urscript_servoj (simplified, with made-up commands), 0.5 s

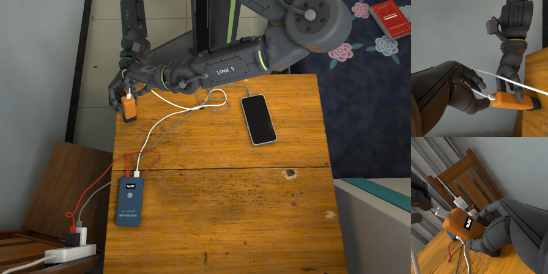R joints 9 -2 -68 91 -51 -26 141, 356 260 730, 12 97 -20, 99 -12 1, 30, tips 14 17 105, 20 58 105, 4 61 106, -8 36 47, -19 35 43. L joints 45 113 -87 144 36 9 -10, 322 275 818, 60 -7 -79, -25 93 -28, 16, tips 13 -26 104, 20 -55 105, 6 -54 105, -9 -34 55, -18 -33 50. Torso joints 593. Base. Camera 364 714 1551, -17 -29 -94, -85 53 0
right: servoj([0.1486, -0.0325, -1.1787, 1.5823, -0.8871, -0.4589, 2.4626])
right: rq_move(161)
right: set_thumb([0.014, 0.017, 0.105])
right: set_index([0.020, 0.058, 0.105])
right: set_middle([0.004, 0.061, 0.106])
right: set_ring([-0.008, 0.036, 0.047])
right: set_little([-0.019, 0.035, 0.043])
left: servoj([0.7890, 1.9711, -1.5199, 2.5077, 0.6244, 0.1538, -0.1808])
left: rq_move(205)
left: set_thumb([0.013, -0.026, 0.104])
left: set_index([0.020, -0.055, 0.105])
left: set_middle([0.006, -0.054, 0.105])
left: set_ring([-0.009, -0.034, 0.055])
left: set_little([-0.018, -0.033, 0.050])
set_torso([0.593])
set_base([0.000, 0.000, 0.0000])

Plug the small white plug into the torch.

right: servoj([0.1749, -0.0312, -1.1931, 1.5876, -0.7513, -0.5001, 2.4372])
right: rq_move(211)
right: set_thumb([0.014, 0.047, 0.095])
right: set_index([0.019, 0.047, 0.102])
right: set_middle([0.004, 0.045, 0.100])
right: set_ring([-0.008, 0.037, 0.047])
right: set_little([-0.019, 0.035, 0.042])
left: servoj([0.8048, 1.9012, -1.5092, 2.4590, 0.6379, 0.1205, -0.1741])
left: rq_move(211)
left: set_thumb([0.013, -0.025, 0.105])
left: set_index([0.020, -0.053, 0.106])
left: set_middle([0.006, -0.053, 0.106])
left: set_ring([-0.009, -0.034, 0.056])
set_base([0.000, 0.000, 0.0002])
